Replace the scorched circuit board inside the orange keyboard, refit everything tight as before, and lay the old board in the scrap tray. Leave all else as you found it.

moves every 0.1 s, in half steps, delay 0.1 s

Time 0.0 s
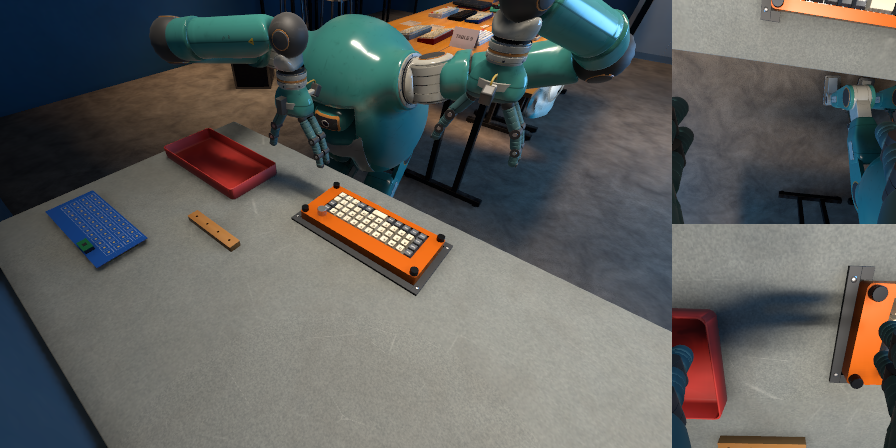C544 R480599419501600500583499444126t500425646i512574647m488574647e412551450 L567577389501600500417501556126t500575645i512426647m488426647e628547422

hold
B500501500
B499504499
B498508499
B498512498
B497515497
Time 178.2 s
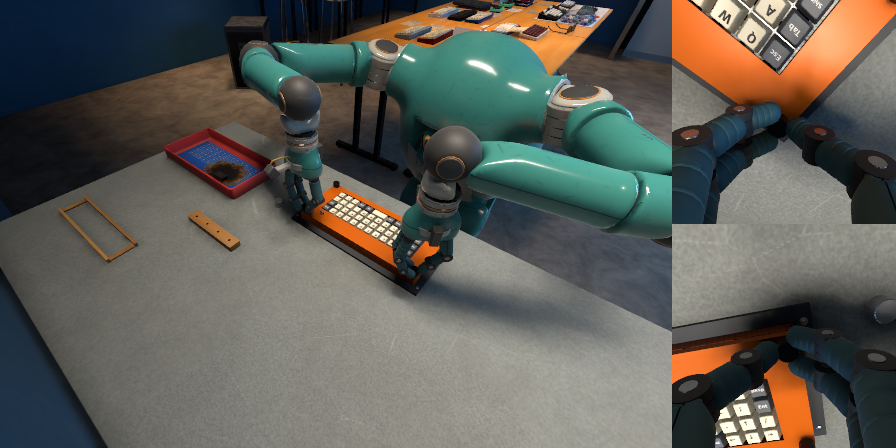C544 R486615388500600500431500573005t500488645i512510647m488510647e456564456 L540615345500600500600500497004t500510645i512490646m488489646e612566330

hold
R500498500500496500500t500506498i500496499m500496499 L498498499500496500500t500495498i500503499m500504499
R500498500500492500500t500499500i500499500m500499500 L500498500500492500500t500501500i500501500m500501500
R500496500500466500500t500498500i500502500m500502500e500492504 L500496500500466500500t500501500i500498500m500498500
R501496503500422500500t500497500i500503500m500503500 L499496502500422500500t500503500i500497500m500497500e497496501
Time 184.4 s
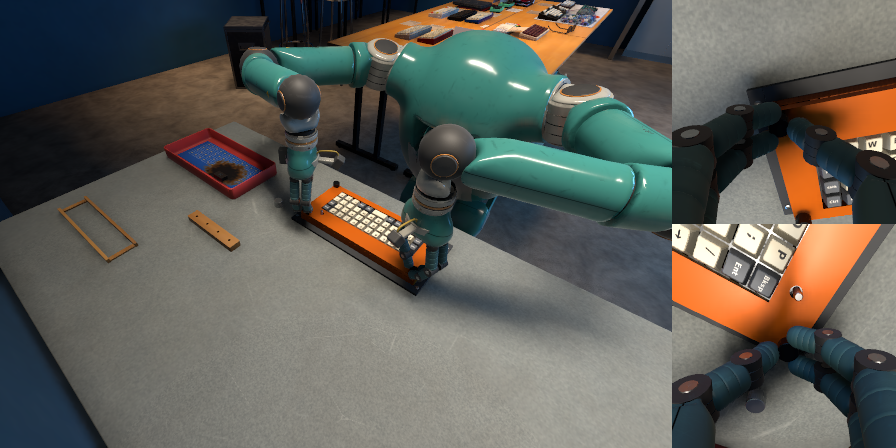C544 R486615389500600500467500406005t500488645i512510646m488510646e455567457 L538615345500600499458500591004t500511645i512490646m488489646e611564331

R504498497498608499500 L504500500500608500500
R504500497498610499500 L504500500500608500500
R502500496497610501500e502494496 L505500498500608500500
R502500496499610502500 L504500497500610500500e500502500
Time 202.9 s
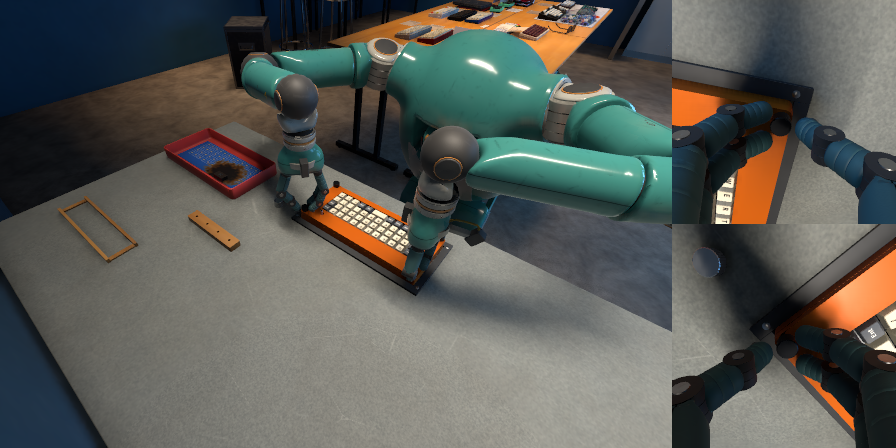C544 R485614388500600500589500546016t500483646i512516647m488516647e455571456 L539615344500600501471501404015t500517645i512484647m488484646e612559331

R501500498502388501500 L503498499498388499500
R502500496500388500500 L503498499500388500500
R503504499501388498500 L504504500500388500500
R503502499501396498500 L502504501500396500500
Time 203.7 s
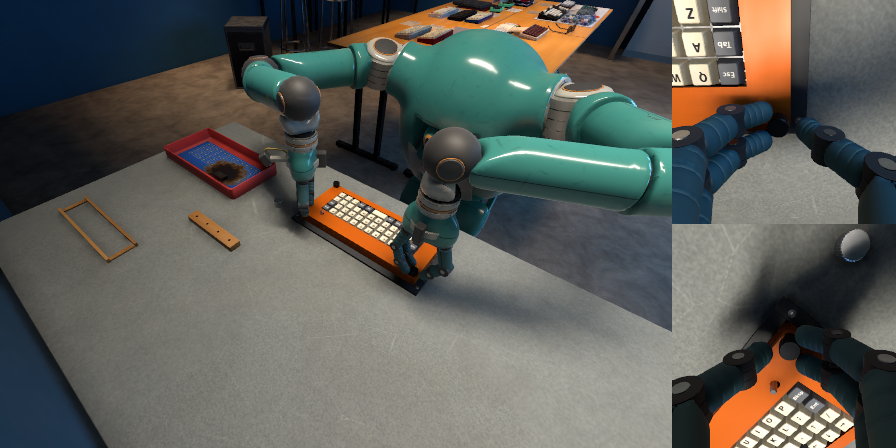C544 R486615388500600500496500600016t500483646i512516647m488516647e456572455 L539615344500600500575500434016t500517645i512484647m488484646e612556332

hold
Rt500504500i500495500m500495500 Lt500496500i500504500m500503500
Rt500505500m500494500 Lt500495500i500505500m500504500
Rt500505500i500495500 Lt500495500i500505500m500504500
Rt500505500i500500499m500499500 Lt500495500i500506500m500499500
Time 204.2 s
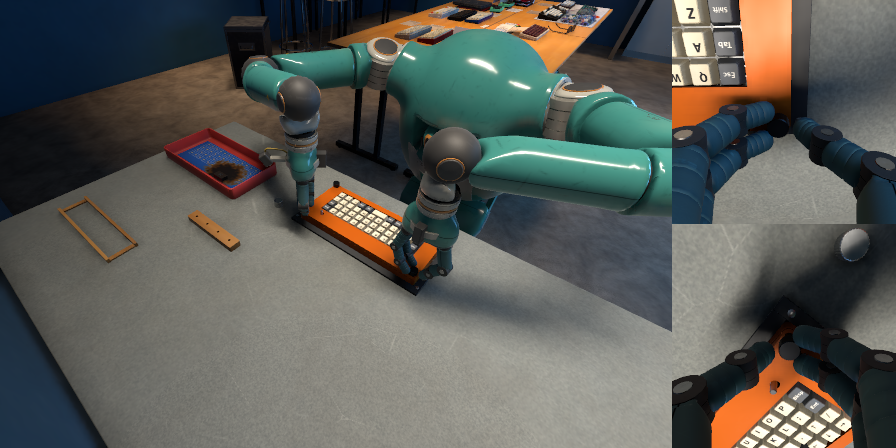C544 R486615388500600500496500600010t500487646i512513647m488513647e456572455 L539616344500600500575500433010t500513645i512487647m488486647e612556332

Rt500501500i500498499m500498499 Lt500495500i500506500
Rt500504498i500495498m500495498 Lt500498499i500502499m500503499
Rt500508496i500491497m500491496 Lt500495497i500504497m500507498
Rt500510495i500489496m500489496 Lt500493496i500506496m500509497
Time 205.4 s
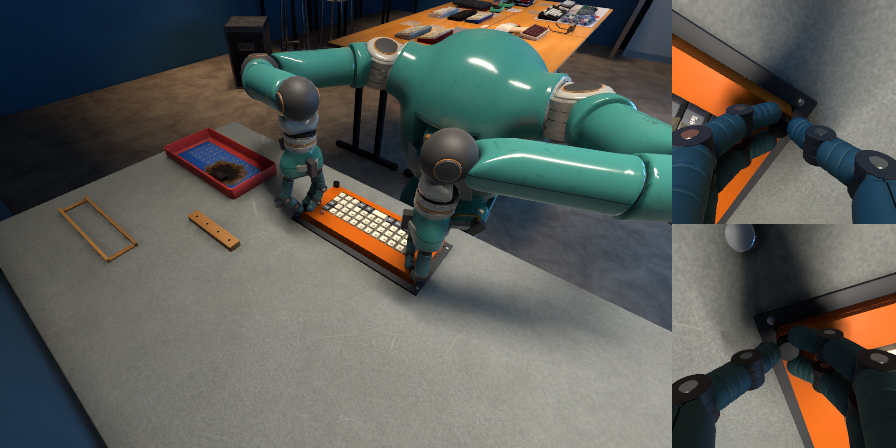C544 R485615388500600500591500542005t500489645i512511646m488509646e456571456 L539616344500600500466500406005t500511645i512490646m488488646e611559331

R501500503500612500500 L498498504500614500500e496504498
R501500503498610499500m500495498 L498498504502612501500m500508497
R501500503497610501500i500495498m500496498 L498500504502610501500
R503500504499610502500 L500500504500612500500
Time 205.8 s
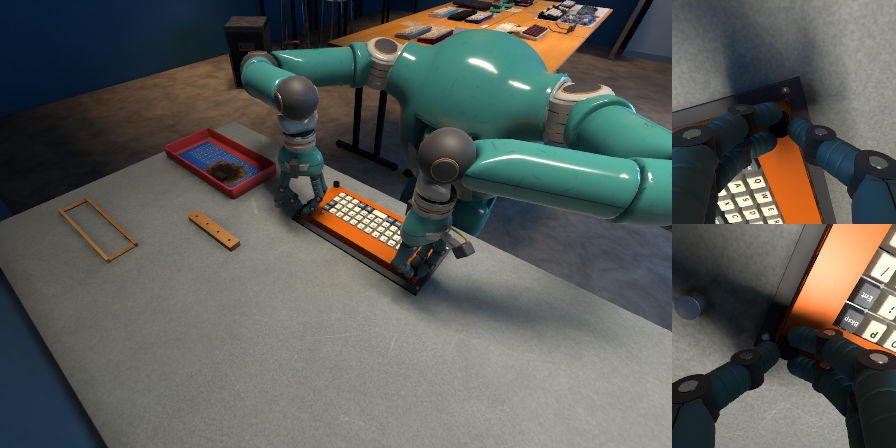C544 R485615389500600500592500460005t500488645i512511646m488509646e455570457 L538616344500600500407501464005t500511645i512491646m488488646e611561331

R504500502500610500500i500494498e499492502 L500500504499614502500e500500500
R504500502498610499500t500509496m500495498 L502500505500612500500
R504498502498612499500t500510496i500493498m500494498 L503498504500612500500
R504500500500610500500t500511495i500493497 L503500504502612501500
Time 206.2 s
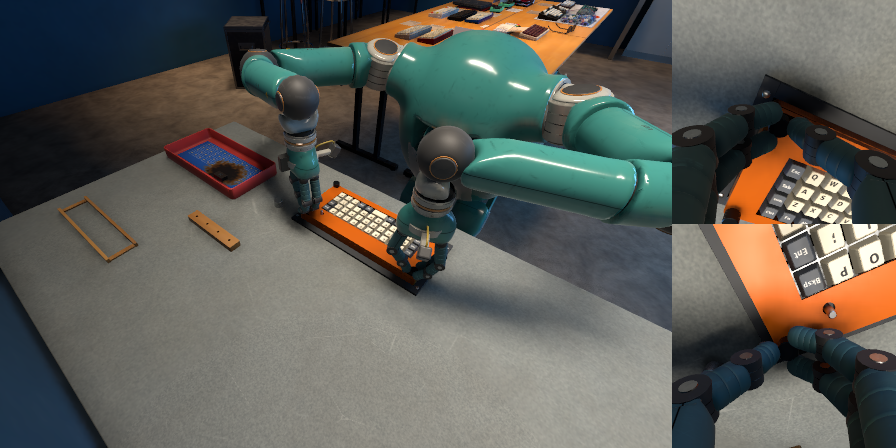C544 R485615389500600500531500405005t500488645i512511646m488509646e455569457 L538616345500600500412500547005t500511645i512490646m488488646e610562331

R504500500499612502500e501492498 L505500503500612500500
R505500498499612502500 L505500503500612500500
R505498498497612501500 L505500503500612500500e500500500
R504498497497610501500 L506500501500612500500
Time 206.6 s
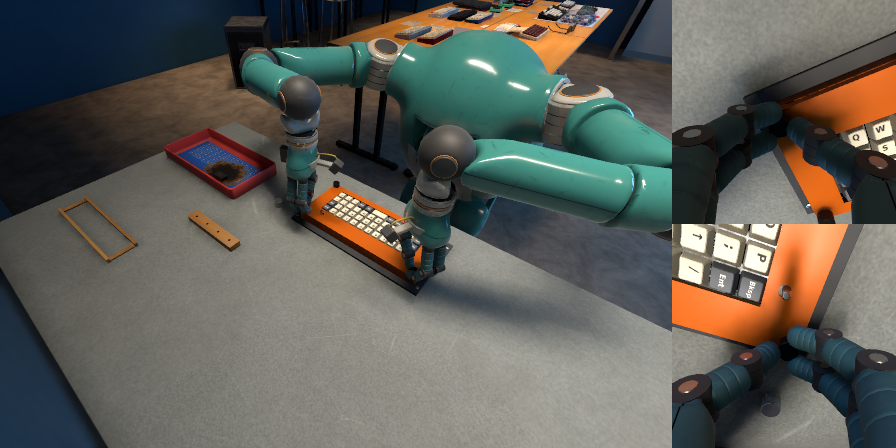C544 R486615389500600500449500414005t500489645i512511646m488509646e455568457 L538616345500600500477500597004t500511645i512490647m488488646e611563331

R504500497498610499500 L505500498500612500500
R505500496500612500500e502494496 L505500498500612500500
R503498495500604500500 L505500498500604500500
R502498496499564502500 L504500497500564500500t500491496i500505498m500507498
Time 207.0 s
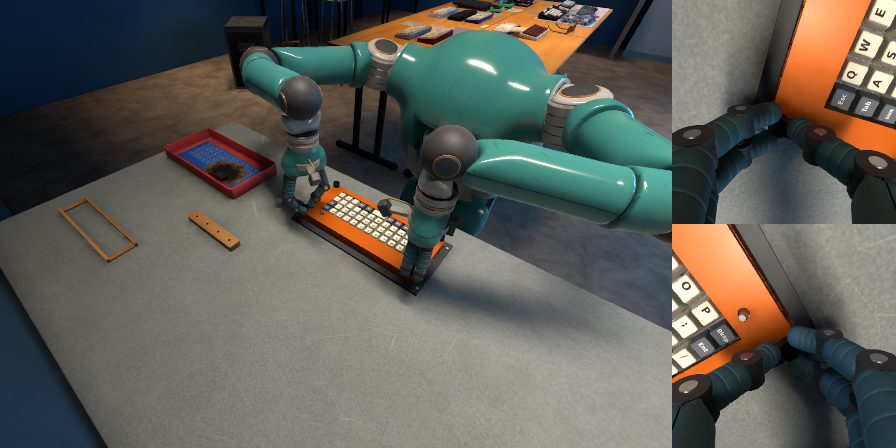C544 R487615389500600501403500478004t500489645i512511646m488510647e456567456 L539616345500600500556501583005t500511645i512490647m488488646e611565331

Lt500490495i500507497m500507497
Lm500508497
Rt500509496m500492497
Rt500507497i500495498m500494497 Lt500492497i500505498m500506498
Rt500502499i500498499m500498499 Lt500497499i500502499m500502499
Rt500499500i500501500m500501500 Lt500501500i500499500m500499500
Rt500498500i500502500m500502500 Lt500502500i500498500m500498500
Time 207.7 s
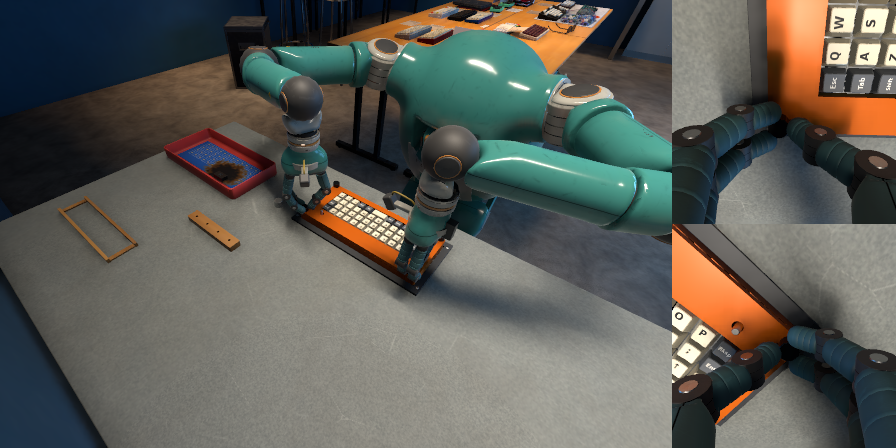C544 R487615389500600500401500487007t500488645i512512646m488512647e456567456 L539616345500600500564500577007t500512646i512489647m488487647e611565331

Rt500497500i500503500m500503500 L501500498500500500500t500503500i500497500m500497500
Rt500496500i500505500m500504500 Lt500504500i500496500m500496500
Rt500494500i500507500m500507500 Lt500507500i500493500m500494500
Rm500507499 Lt500505500i500493500m500497500
Ri500503500m500504499 Li500496500
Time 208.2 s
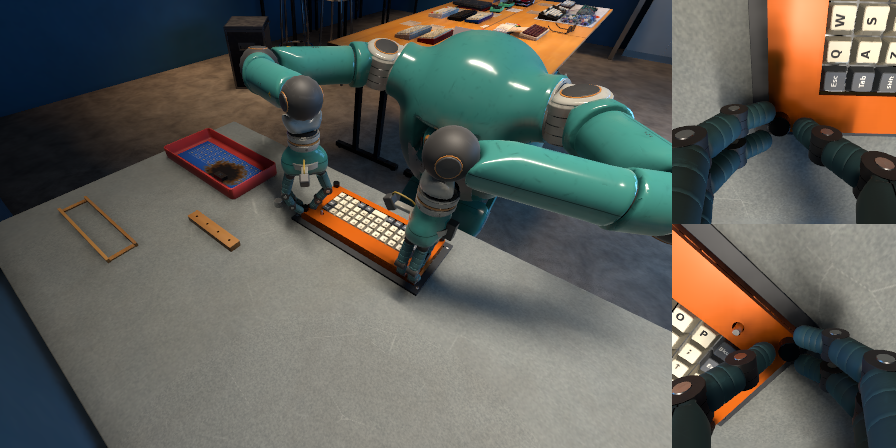C544 R487615388500600500401500487017t500483645i512517646m488517647e456567456 L539616345500600500564500577017t500517646i512484647m488482647e612565330

Rm500501500 Lt500501500i500499500
L500498500
R500498500
R500496500500496500500m500499500 L500496500500496500500
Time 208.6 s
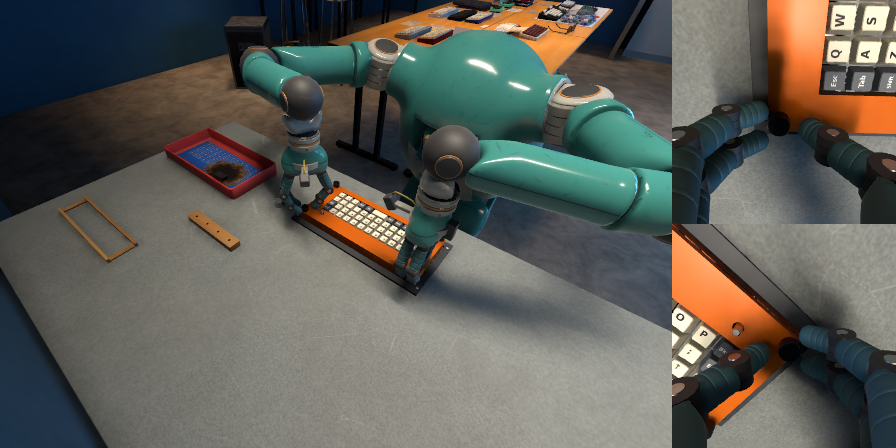C544 R487614389500600500401500487021t500481645i512519646m488519647e456567456 L539615345500600500564500577021t500519646i512481647m488482647e612565330

R499494502500478500500t500499501 L500494500500480500500
R499492502501454498500 L500492500500460500500
R499488502501426498500 L497490501500436500500e499484502
R499486502500404500500 L497486501501416498500
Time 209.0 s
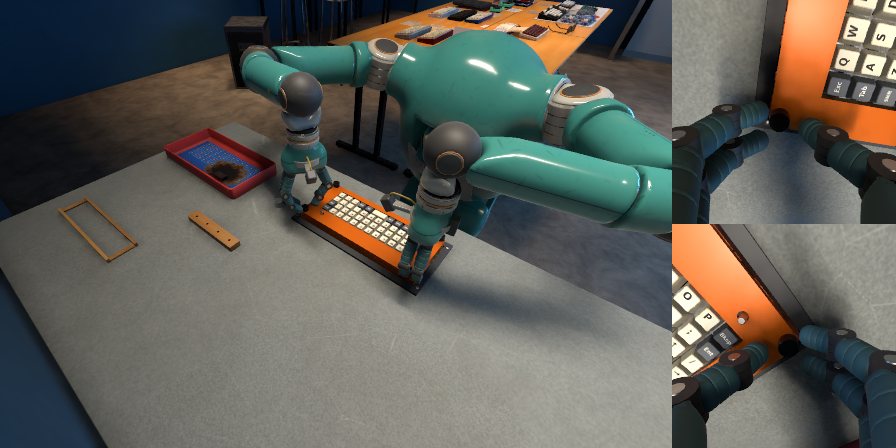C544 R487612389500600500411500455022t500480646i512519646m488519647e456566456 L539614345500600500538500593021t500519646i512481647m488482647e611563331

R502488505500394500500 L499486502501406498500
R504490509503390499500e499498502 L501490503500404500500
R509494514503390499500e498498504 L506492510500404500500
R512498515500390500500e496502507 L514496516500402500500e510488498
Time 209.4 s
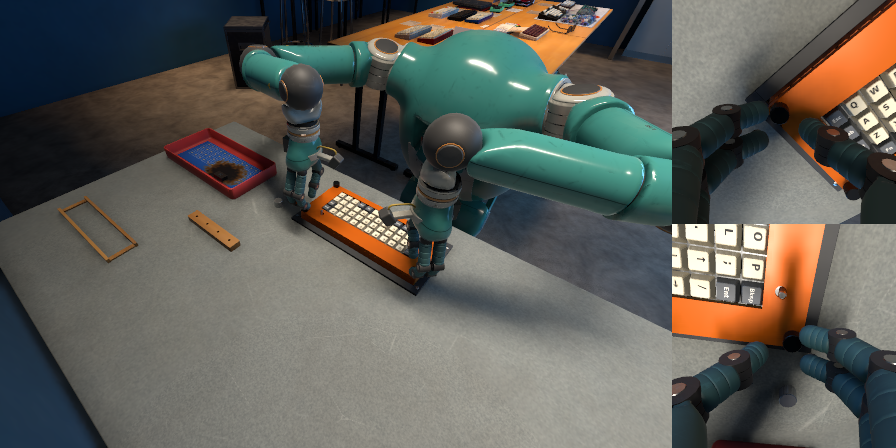C544 R488610391500600500472500404022t500480646i512519646m488519647e455566457 L539611346500600500468500595021t500519646i512481647m488482647e611561331

R515500519500390500500e497500510 L517500520500402500500e512486502
R515500519503390499500 L515500519500404500500e513488500
R516500517503390499500 L516502517500404500500
R516500517501390498500 L518502518501404498500
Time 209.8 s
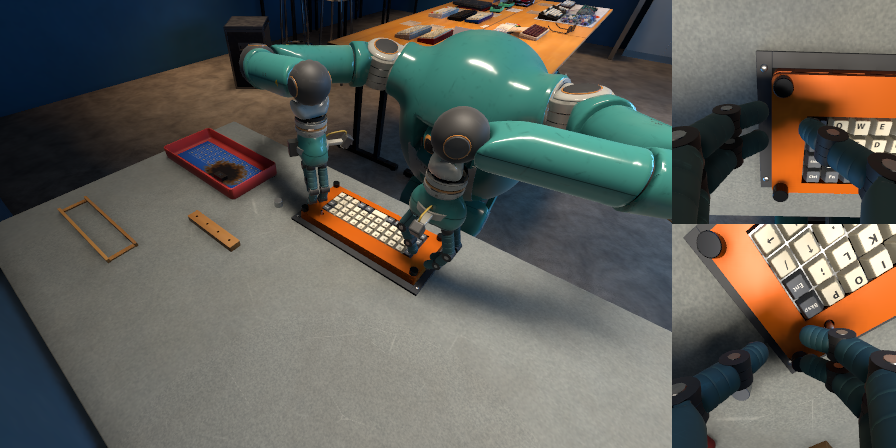C544 R491610395500600500552500415022t500480646i512519646m488519647e455567459 L543611350500600500413500549021t500519646i512481647m488482647e614559331

R515502519501390498500 L517500520501402498500
R515500519500390500500 L517500520500402500500
R516500517502390501500 L516500517498404499500e511488501
R516500517502390501500e497498505 L516500517500404500500e510482503
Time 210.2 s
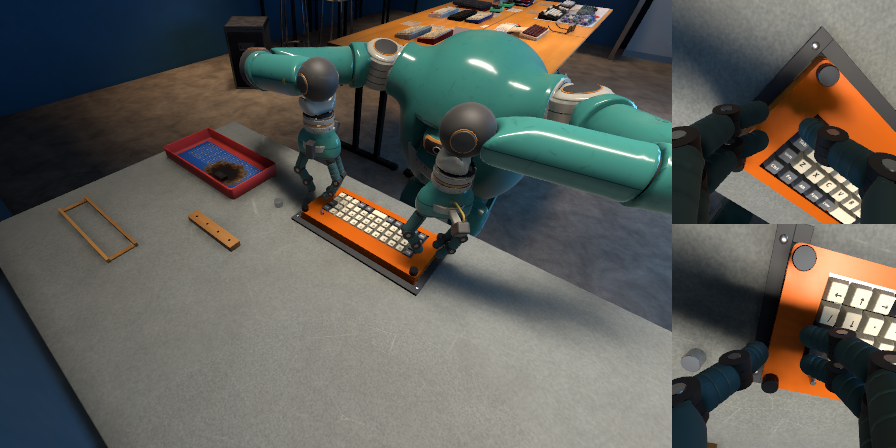C544 R495610399500600500598500482022t500480646i512519646m488519647e454569460 L547611354500600500403500478021t500519646i512481647m488482647e617557331

R515500519503390499500e497484510 L515500519500404500500
R515500519503390499500e497486510 L517500520501402498500
R516500517501388498500e500496504 L517500520501402498500
R516502517501390498500 L516500517500404500500
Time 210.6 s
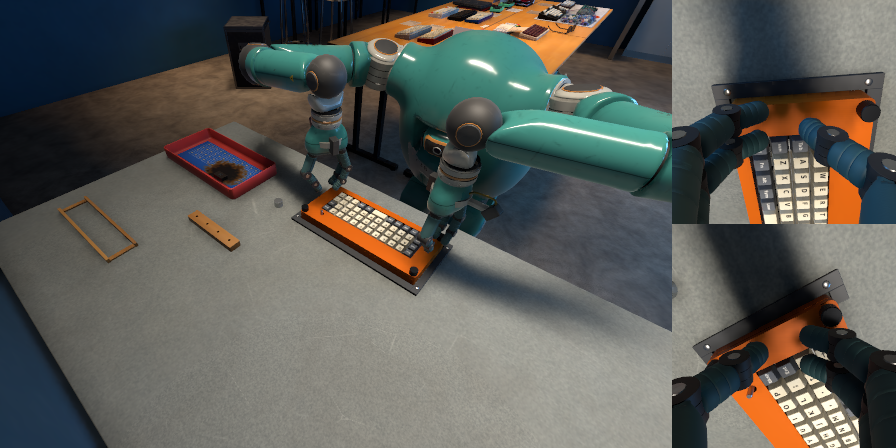C544 R498610403500600500579500561022t500480646i512519646m488519647e454567462 L550611359500600500443500418021t500519646i512481647m488482647e619553332

R513500518500390500500 L518502518500404500500
R515500519500390500500 L518502518500404500500
R515500519502390501500 L516500517500404500500
R516502517502394501500 L516500517500406500500
